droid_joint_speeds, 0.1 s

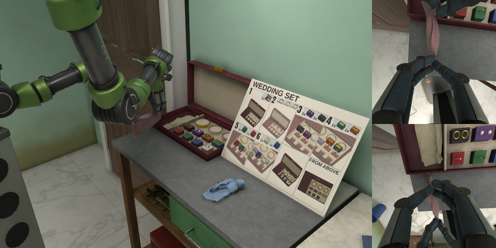R joints -13 14 86 32 -75 120, 578 -51 917, 6 -2 -100, -34 -94 0, 0, tips 0 -8 145, 12 5 146, -12 4 147. L joints -22 -1 102 40 -82 86, 475 -14 916, 31 -12 -94, -34 -94 0, 0, tips 0 4 146, 12 -7 147, -12 -7 147. Torso joints 734. Camera -424 -798 1514, 75 46 -47, 51 -86 -4

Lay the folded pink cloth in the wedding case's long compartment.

[-0.16, 0.16, -0.20, -0.11, 0.17, 0.15, 1.00, 0.000, 0.000, 0.000, 0.000, 0.000, 0.000, 0.000, 0.000, 0.000, 0.26, 0.06, -0.04, 0.08, -0.18, -0.23, 1.00, 0.000, 0.000, 0.000, 0.000, 0.000, 0.000, 0.000, 0.000, 0.000, 0.000]
